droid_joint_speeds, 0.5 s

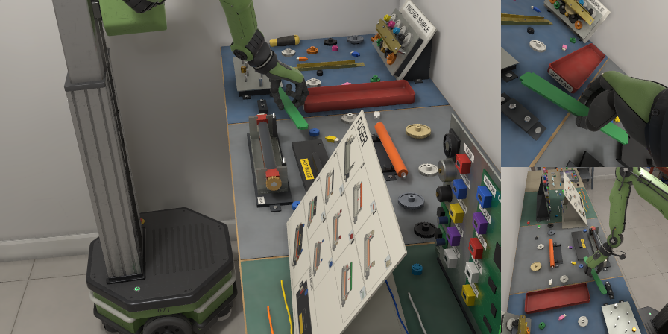R joints -49 129 132 -36 124, 426 -275 52, 0 0 -100, 99 13 0, 24, tips 15 27 124, 24 66 125, 7 66 125, -10 43 55. Torso joints 682. Base. Camera 158 -1817 843, 8 84 -53, 99 -14 -6

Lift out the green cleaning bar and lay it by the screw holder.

[0.00, 0.00, 0.00, 0.00, 0.00, 0.90, 0.000, 0.000, 0.000, 0.000, 0.000, 0.000, 0.000, 0.000, 0.000, 0.000, 0.000, 0.000, -0.058, 0.000, 0.000, 0.000]
